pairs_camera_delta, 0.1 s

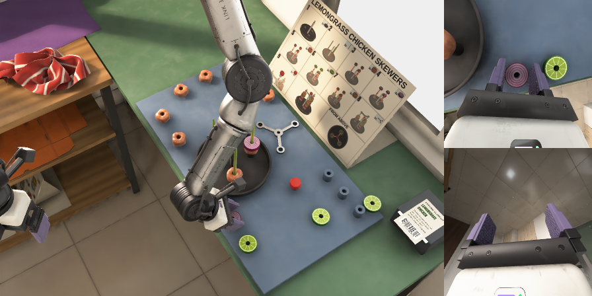R -372 142 891, 0 55 84, 99 11 -7, 94. L 31 178 1297, 62 31 72, 22 82 -53, 43. Base. Camera 1219, 0 -55 -84

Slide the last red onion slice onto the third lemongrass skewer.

R: position x=+0 y=+0 z=+0 | L: position x=+1 y=-24 z=-26 rotation rx=+0.0 ry=-4.5 rz=-7.3 grip=-5
